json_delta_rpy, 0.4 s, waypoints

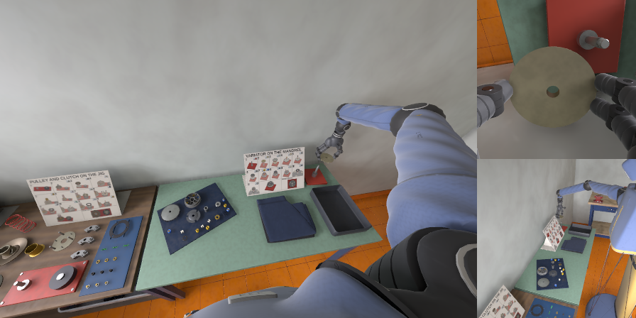R 760 -881 950, 0 1 -100, 34 94 1, 89, tips 0 -61 176, 15 51 178, -15 51 178. Base. Camera 138 -35 1735, 69 -21 -69, -29 -96 0

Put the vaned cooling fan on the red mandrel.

{"arm": {"position": {"x": -30.8, "y": 72.6, "z": -6.5}, "rotation": {"roll": 0.2, "pitch": -0.2, "yaw": 0.1}, "grip": 0.49, "thumb": {"thumb_x": 0.0, "thumb_y": 11.0, "thumb_z": 0.0}, "index": {"index_x": 0.0, "index_y": -10.1, "index_z": -0.5}, "middle": {"middle_x": 0.0, "middle_y": -9.9, "middle_z": -0.5}}, "base": {"forward": 0.1, "left": 0.0, "turn_left": 0.0}}
